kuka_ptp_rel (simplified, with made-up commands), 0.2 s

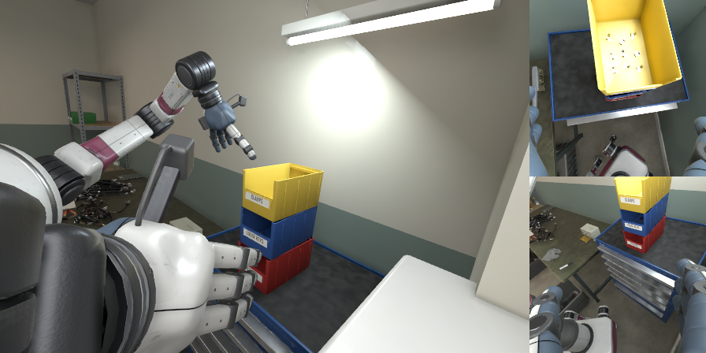R joints 144 44 41 105 6 -51 17, 464 -76 393, -4 87 -49, 99 -3 -13, 126, tips 0 -75 145, 23 74 147, 0 74 147, -23 74 147. L joints 144 63 74 110 94 106 -17, 464 391 437, 43 27 -86, 54 -84 1, 126, tips 0 94 133, 23 -92 135, 0 -92 135, -23 -92 135. Torso joints 336. Camera 544 -293 553, 1 97 -26, 100 1 7

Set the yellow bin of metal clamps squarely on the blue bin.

R: PTP_REL {A1 -0.04, A2 -0.03, A3 0.01, A4 -0.06, A5 0.01, A6 -0.02, A7 -0.01}
L: PTP_REL {A1 0.01, A2 0.09, A3 -0.01, A4 0.20, A5 0.03, A6 0.00, A7 0.11}
